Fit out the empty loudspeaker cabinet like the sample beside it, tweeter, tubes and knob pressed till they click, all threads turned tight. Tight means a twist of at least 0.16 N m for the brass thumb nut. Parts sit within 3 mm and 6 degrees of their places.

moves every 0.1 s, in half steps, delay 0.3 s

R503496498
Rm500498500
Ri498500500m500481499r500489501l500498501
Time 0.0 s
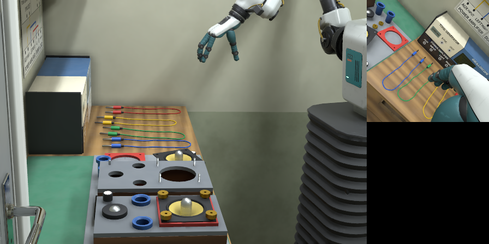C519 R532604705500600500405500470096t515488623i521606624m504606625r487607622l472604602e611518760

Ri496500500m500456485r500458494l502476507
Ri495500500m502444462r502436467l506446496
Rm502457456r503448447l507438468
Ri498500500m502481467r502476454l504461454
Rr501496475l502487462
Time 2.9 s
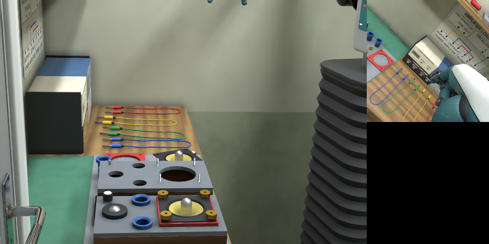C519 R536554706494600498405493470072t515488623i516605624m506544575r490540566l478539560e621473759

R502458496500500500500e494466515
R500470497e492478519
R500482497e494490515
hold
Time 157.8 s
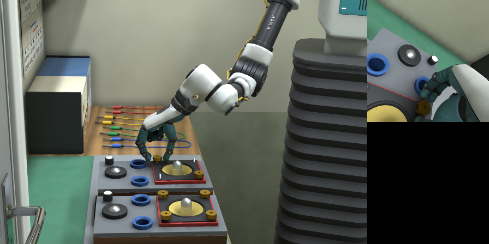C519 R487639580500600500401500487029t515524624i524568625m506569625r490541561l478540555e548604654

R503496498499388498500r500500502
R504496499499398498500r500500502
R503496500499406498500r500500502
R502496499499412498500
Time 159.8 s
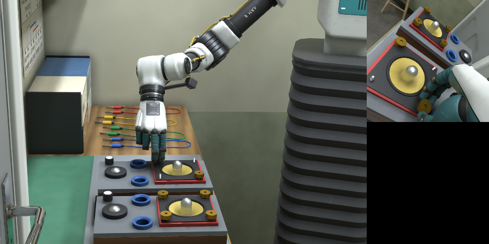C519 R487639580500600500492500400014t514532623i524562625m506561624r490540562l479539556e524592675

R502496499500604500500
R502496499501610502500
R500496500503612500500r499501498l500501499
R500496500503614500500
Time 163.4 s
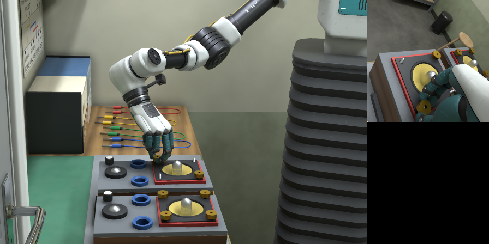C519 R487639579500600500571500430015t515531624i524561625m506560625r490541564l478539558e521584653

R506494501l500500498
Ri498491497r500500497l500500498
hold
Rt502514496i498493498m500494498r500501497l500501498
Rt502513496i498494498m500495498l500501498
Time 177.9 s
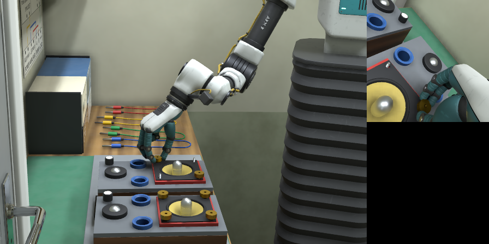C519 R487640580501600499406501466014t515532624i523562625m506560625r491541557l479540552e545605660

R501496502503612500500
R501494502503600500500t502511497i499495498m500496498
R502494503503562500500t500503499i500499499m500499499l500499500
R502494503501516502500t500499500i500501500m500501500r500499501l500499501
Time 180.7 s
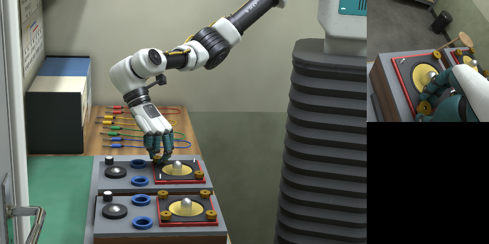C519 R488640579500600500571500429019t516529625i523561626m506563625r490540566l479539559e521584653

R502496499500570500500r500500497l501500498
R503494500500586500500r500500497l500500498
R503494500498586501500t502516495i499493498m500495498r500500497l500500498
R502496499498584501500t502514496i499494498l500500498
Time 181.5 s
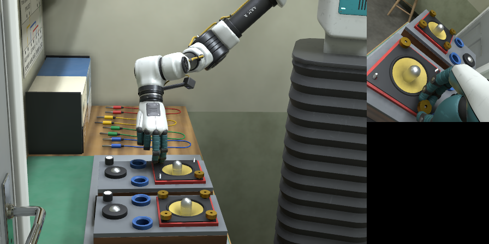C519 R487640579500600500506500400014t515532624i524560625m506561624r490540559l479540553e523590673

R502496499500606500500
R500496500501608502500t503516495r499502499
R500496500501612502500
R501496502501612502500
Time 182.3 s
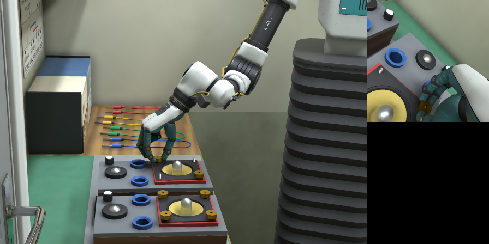C519 R487640579500600499400500493014t515532624i524560625m506561624r490542556l478542551e550604650

R502494503503602500500t502512497i499495499m500496499
R504494505502568499500t501504499i500498500m500498500
R504494505502524499500t500499500i500501500m500501500
R504496505502468499500t501497500i500503500m500503500
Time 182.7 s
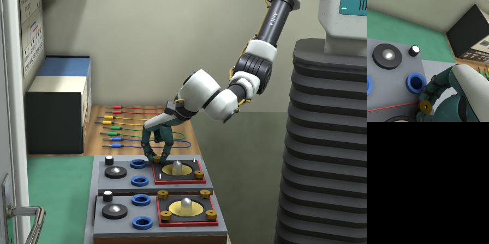C519 R487640579499600499420500560014t515532624i524560625m506561624r490542556l478542551e551596633

R502496503502422499500t501495500i500505500m500505500
R504496502502398499500i500504500
R501496502500390500500m500501500
R503498500500388500500i500503500m500501500r500498502l500499502
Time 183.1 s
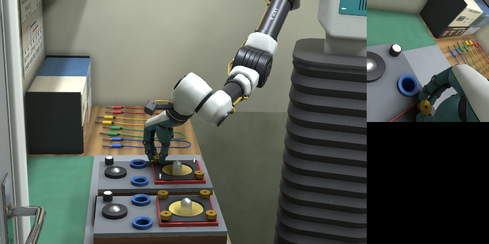C519 R487640579500600500428500569019t515529624i524562625m506564625r490542556l478542551e551595632

R503498500500388500500r500498506l500499503
R503498500500388500500r500500505l501497504
R502496499499388498500i500501500m500501500r500500503l501499505
R503496498499390498500i500501500r500500502l500500503
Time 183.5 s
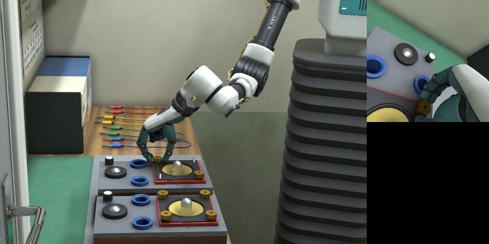C519 R487640579500600501400500495026t515526624i524566625m506567625r490541557l478541552e548605654

R504496499499392498500r500500502l500500503
R503496500499398498500r500500502
R503496500499406498500r500500502
R502498499499412498500r500500502l501500501
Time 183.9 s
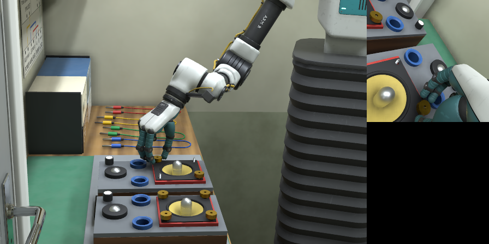C519 R487640579499600501428500431027t515526624i524568625m506568625r490541562l479539557e538602669

R502496499500416497500r500500502
R500496500500416497500
R500496500500414497500t500504500i500495500m500496500r500499501l500500501
R500496500500414497500
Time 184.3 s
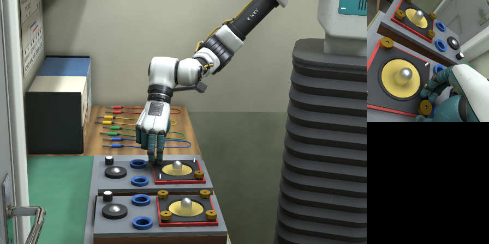C519 R488640579499600500490500400027t515525624i524568625m506568625r490541564l478539559e525593675

R504496499499416498500t500504500i500495500
R506494501500446500500t500504500i500496500m500496500
R506494501500484500500t500501500i500499500m500500501
R501496502501532502500t500508498i499497499m500498499r500500499l500500499
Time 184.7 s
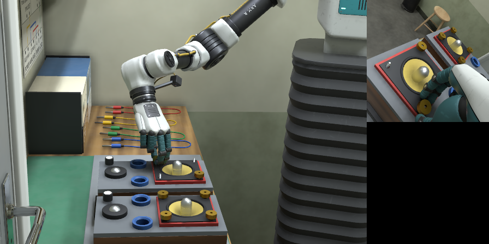C519 R487640579500600500557500418021t515529624i524564625m506565625r490540566l479539560e521585657

R501496502500568500500t501514496i499495498m500496498r500500497l501500497
R502496503498586501500t501517495i499493498m499494497
R504496502498588501500t502516495i499491497m499494498r500500497
R504496499498586501500r500500497l501500497
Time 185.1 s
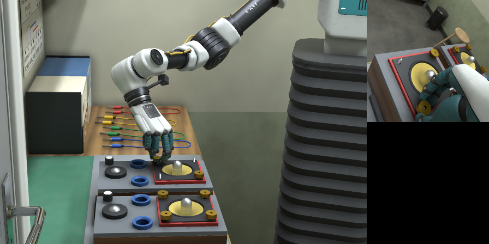C519 R487640579500600501557501418017t515530624i524562625m506562625r490540565l478539559e521586662

R503496498498584501500t503514496i498490497m500493498
R503494498500584500500r500500497
R502496499500590500500t504515496r500501497l500500498
R502496499500596500500
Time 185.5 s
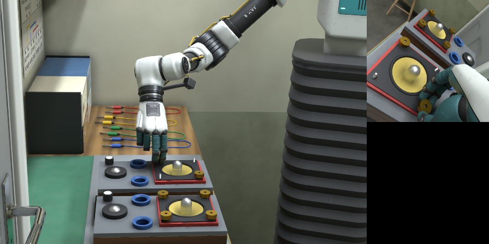C519 R487640580500600500497500400014t514532624i524561625m505561624r490540562l479539556e525592675

R502496499500604500500
R502496499501610502500i498492497r500501498l500501498
R500496500501610502500t503513496m500495498
R501496502501612502500t503512496i498493498m500496498
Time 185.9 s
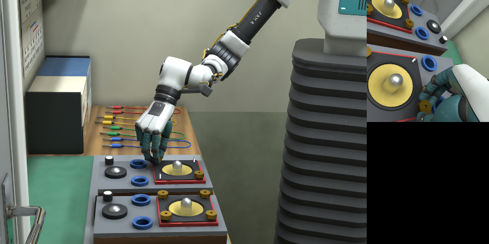C519 R487640579501600500435500424014t514532624i524561625m506560624r490540559l479539553e538602670

R501496502503614500500t503511496m500497498r500501499l500501499
R503496500503614500500i499493498m500497499
R503496500503612500500t502514496i499492498m500496499r499501499l500501499
R503496500503608500500t502516495i499491497m500495498r499501499
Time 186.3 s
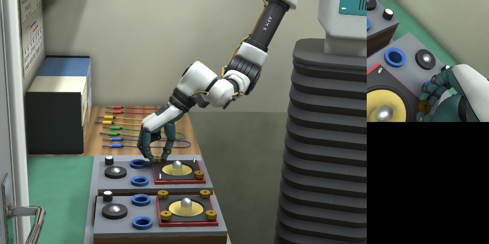C519 R487640579500600499400500494014t515531624i524561625m506560624r490541557l479540552e550604650

R504494502502600499500t502512497i499494498m500496498
R502494503502568499500t501504499i499498499m500499499r501500500
R502494503502524499500t501499500i500502500m500501500
R502494503502466499500t501497500i500504500m500503500
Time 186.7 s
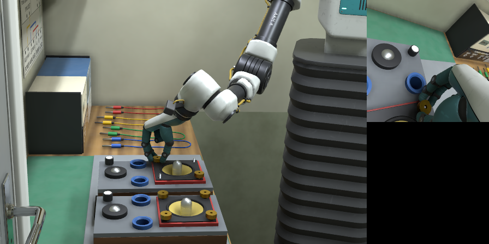C519 R487640579499600499420500560014t514531624i524560625m506560624r490542556l478541551e551596633

R502496503502422499500t501495500i500505500m500505500
R504496502500398500500l500500501
R503496500500390500500
R503496500501388502500i500503500m500502501r500498503
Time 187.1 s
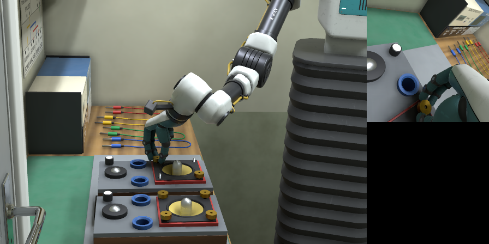C519 R487640579500600500427500568019t515529624i524563625m506563624r491542556l478541551e551595633

R503496500500388500500m500502501r499498506l501498505
R503498500500386500500l500499503
R502498499500388500500l501498506
R503496500499388498500r500500502
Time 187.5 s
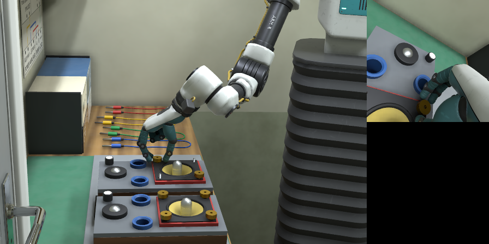C519 R487640579500600500400500495026t515525624i524567625m506566625r491541558l478541552e548605654

R504496499499392498500m500501500r500500502l501499504
R504496499499398498500r500500502
R502496499499408498500r500500502
R502496499499412498500r500500502
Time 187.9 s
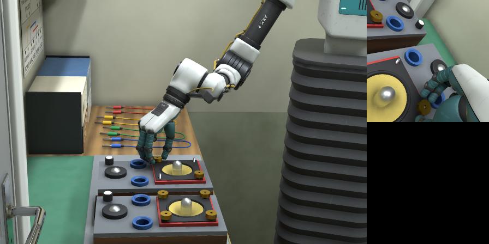C519 R487640579499600501428500430028t515525624i524568625m506568625r490540562l479539557e538602669

R502496499500416497500
R500496500500418497500
R500496500500414497500t500504500i500495500m500495500
R501496502502412499500
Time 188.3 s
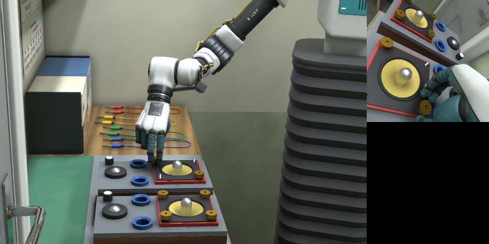C519 R488640579499600500498500400028t515525624i524568625m506568625r490540565l479539559e523591673

R503496500499414498500
R504496499499442498500t500503500i500496500m500496500
Rt500503500
R504494502501496502500t500501500i500499500m500499500
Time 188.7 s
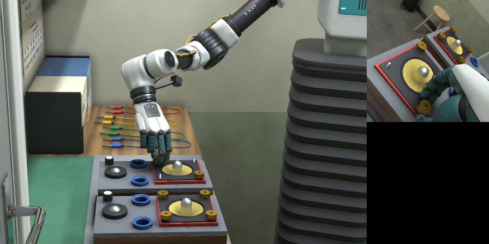C519 R487640579499600501550501414022t515528624i524565625m506565625r490540566l479539559e521587662

Rt500506498i499498499m500498499r500500499l500501499
R503496500500504500500t501512496i499496498m500496497r500500497l500500497
R501498502500534500500t502516495i499494498m500494497l501500497
R501496502500568500500r500500497l501500497
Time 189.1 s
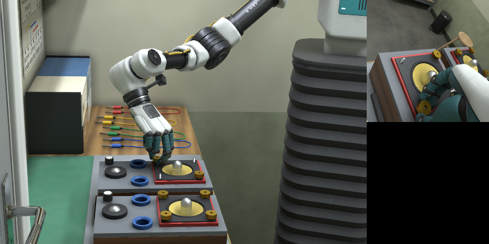C519 R487640579500600500571500429018t515529624i524562625m506562625r490540566l479539559e521584653

R504496502498584501500t501515496i499493498m500495499r500500497l501501497
R503496500498586501500m500494498
R504496499498584501500r500500497l500500498
R503496498500584500500r500501497l500500498
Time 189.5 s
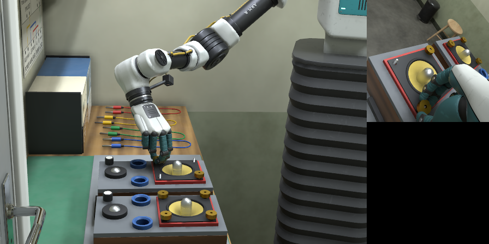C519 R487640579500600501545501411014t515531623i524561625m506560624r490540562l479539556e521588666

R503496498500586500500
R502496499500588500500
R503496500498596501500t504515495r500501498l500501499
R502496499501604502500
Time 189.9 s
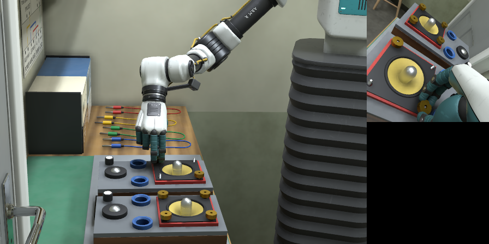C519 R487640579500600500492500400014t514531624i524560625m506561624r490540559l479540554e525592674

R500496500501610502500
R500496500501614502500i498493498r499501499l500501499
R501496502501614502500
R501496502503612500500
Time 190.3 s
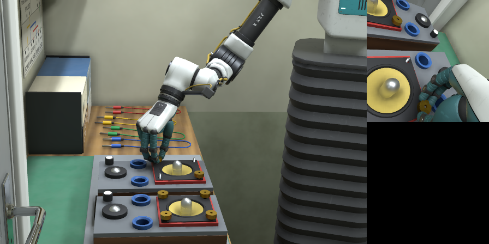C519 R487640579500600500431500428014t514532624i524560625m506561624r490541557l479541552e537602670

R501496502502614499500
R501496502502612499500
R501496502503612500500
R504494502504606499500t503512497i499494498m500495498r500501500
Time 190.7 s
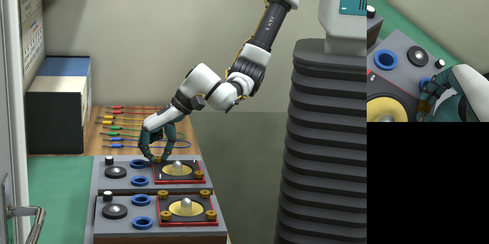C519 R487640579500600499401500512014t515532624i524561625m506560624r490542556l478542551e551602645

R505494504503570498500t502505499i500498499m500498499
R504494505502530499500t501499500i500501500m500501500r500499500
R504494505500484500500t502497500i500503500m500502500r500499500
R504494502500448500500t503502500i499501500m500501500r500498510l501497508
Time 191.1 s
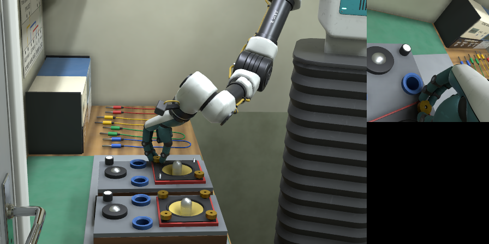C519 R487640579499600499436500577014t513531624i524560625m506561625r490542556l478542551e549590626

R504496502500430500500t502510498i499496499m500497499r500499508l501498507
R501496502500430500500t502516496i499493498m500493498r500500504l501499504
R501496502501458502500t501517495i499491498m500492497r500500497l500501498
R501496502501488502500r500500497
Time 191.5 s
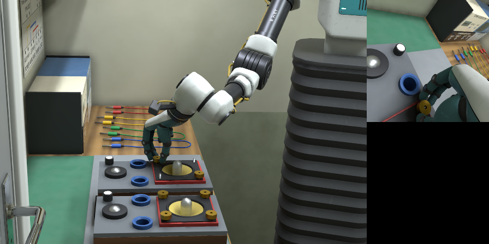C519 R487640579500600500423500564018t515530624i524563625m506563625r490540561l479540555e551596634

R503498500500524500500t498516495m500494498r500500497l501500498
R501498502499552498500r500501497l501501498
R501496502500566500500l500501498
R502496503500564500500
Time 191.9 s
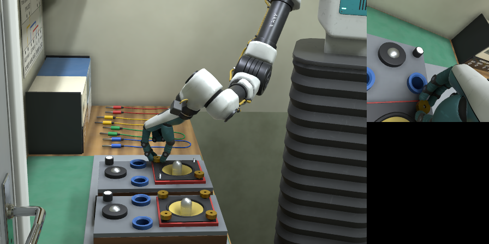C519 R487639580499600500410499543014t517531624i524561625m506561624r490541561l479540555e551599638

R502496503500542500500t503516495r500501498l500500498
R504496505
hold
Rt506515496i498495498m499493497r500501499l500501499
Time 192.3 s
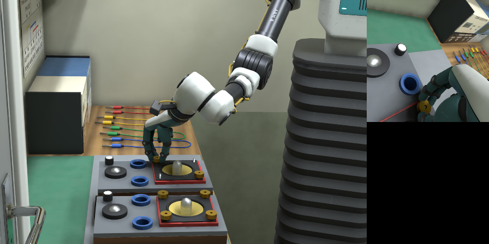C519 R487640579500600500435500576014t512532624i524560625m507561625r490541558l478541553e550591627

Rt505512497i499496499m499494498
Rt502504499i500499499m500498499
Rt499499500i500501500m501501500r500499501l500499501
Rt499497500i500503500m501504500
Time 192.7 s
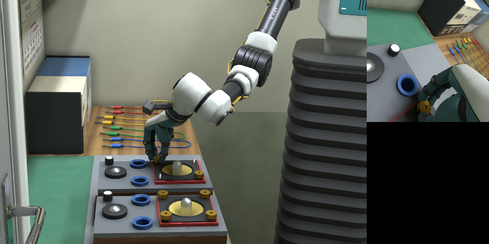C519 R487639579500600499441500580014t512532624i524560625m506561625r490542557l478541551e549589625

Rt499496500i500505500m500505500
R504496502500500500500t501495500i499507500m500506500r500499502l500500502
R503496500t502496500r500497503l501498503
Rt503498500r500499506l501499505
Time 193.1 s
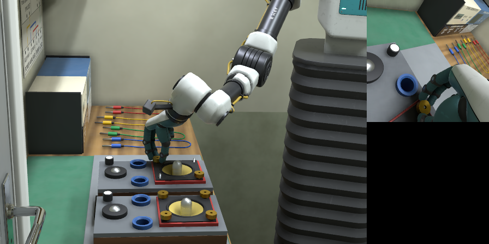C519 R487640580500600500441500580019t512529624i524562625m507563625r490542557l478541552e549590626

R502494499
R502480499500498500500l500500503
R502466499500494500500r500500502
R500468500500484500500r500500502l500500502
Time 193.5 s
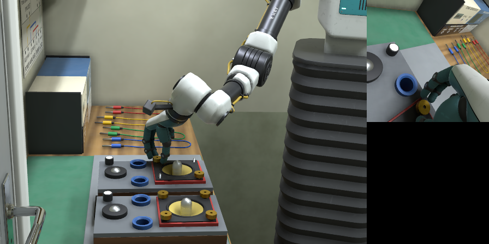C519 R487640580500600500441500581028t514525624i524568625m507568625r490539561l479539555e549589625

R500478503500472500500r500500502
R502490516500466500500
R506496531500464500500
R511502540500464500500
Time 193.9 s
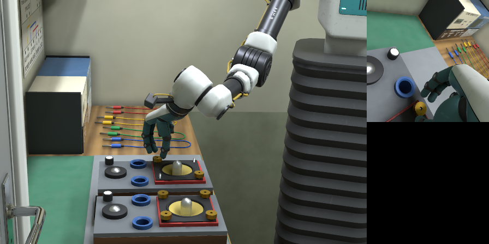C519 R487635579500600500434500575028t515525624i524569625m507568625r490540565l478539559e549591628

R510504543498464501500
R509508541498464501500
R508514537500464500500
R509520534500464500500
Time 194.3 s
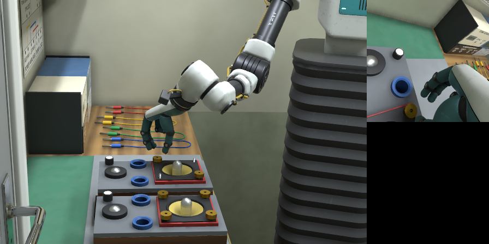C519 R488635585500600500417500555028t515525624i524569625m507568625r490540566l478539559e550601643

R509524531500464500500
R508528527500462500500
R506530521501462502500
R505534516500464500500
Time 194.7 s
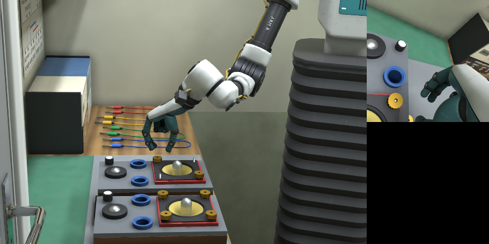C519 R489639593500600500405500531028t515525624i524569625m507568625r490540566l478539559e549606658

R504536512500464500500
R505536509500464500500
R504536505498464501500
R502536503498466501500
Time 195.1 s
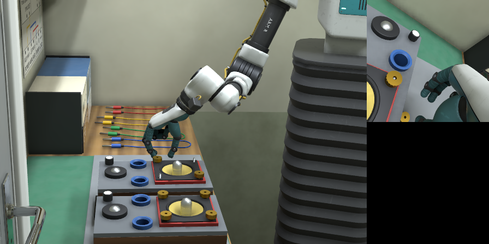C519 R490646597500600500400500504028t515525624i524569625m507568625r490540566l478539559e549608671

R502536503500468500500
R501532502500478500500
R500528500500488500500
R502516499
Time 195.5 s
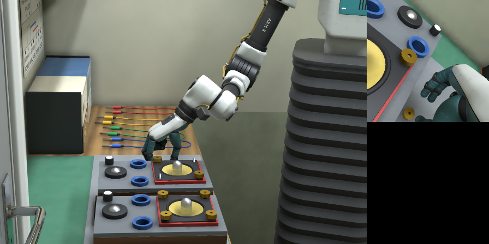C519 R490654598500600500402500481028t515525624i524569625m507568625r490540566l478539559e548608677

hold
hold
hold
hold
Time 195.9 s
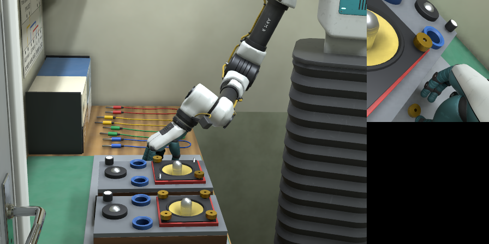C519 R490660599500600500405500470028t515525624i524569625m507568625r490540566l478539559e549608679

hold
R502498499
hold
R502498499
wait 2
R500510500
R500524500
R502528499
R502522499
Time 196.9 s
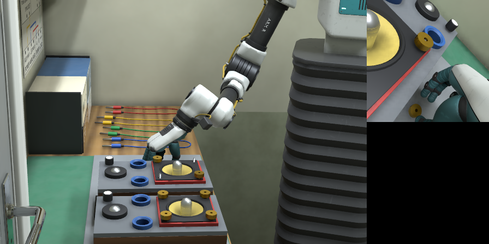C519 R490660598500600500405500470028t515525624i524569625m507568625r490540566l478539559e549608679

R503516500
R503512500
hold
hold
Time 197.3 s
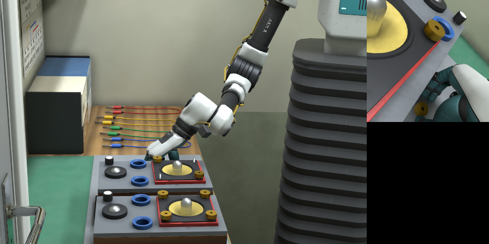C519 R490666598500600500405500470028t515525624i524569625m507568625r490540566l478539559e551608677

hold
Rt500511500i500489500m500490500
Rt501503500i500499500m499499500
Rt500503500i500497500m500497500
Rt500501500i500499500m500499500
